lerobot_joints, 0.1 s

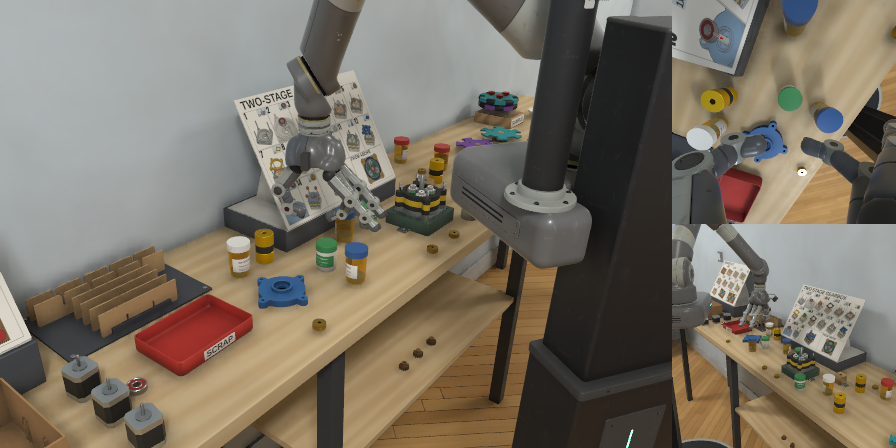R joints -88 46 -49 120 41 48 114, 374 330 135, -1 -1 -100, -57 -82 1, 40, tips 0 -33 157, 30 124 157, 0 31 160, -30 125 157. Torso joints 894. Base. Camera -662 644 647, 85 -29 -44, -32 -95 1
{"j1.pos": -87.8, "j2.pos": 45.5, "j3.pos": -49.1, "j4.pos": 119.7, "j5.pos": 41.3, "j6.pos": 48.4, "j7.pos": 114.4, "grip.pos": 27, "thumb_x.pos": 0.0, "thumb_y.pos": -33.0, "thumb_z.pos": 157.5, "index_x.pos": 30.3, "index_y.pos": 124.4, "index_z.pos": 157.1, "middle_x.pos": 0.0, "middle_y.pos": 30.7, "middle_z.pos": 160.3, "ring_x.pos": -30.3, "ring_y.pos": 124.6, "ring_z.pos": 157.1, "t1.pos": 894.1, "forward.pos": 0.0, "left.pos": 0.0, "turn_left.pos": 0.0}

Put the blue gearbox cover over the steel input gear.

{"j1.pos": -92.2, "j2.pos": 48.4, "j3.pos": -47.3, "j4.pos": 116.4, "j5.pos": 43.6, "j6.pos": 48.2, "j7.pos": 116.7, "grip.pos": 27, "thumb_x.pos": 0.0, "thumb_y.pos": -32.9, "thumb_z.pos": 157.6, "index_x.pos": 30.3, "index_y.pos": 124.8, "index_z.pos": 156.7, "middle_x.pos": 0.0, "middle_y.pos": 30.8, "middle_z.pos": 160.2, "ring_x.pos": -30.3, "ring_y.pos": 124.7, "ring_z.pos": 157.4, "t1.pos": 894.3, "forward.pos": 0.0, "left.pos": 0.0, "turn_left.pos": 0.0}
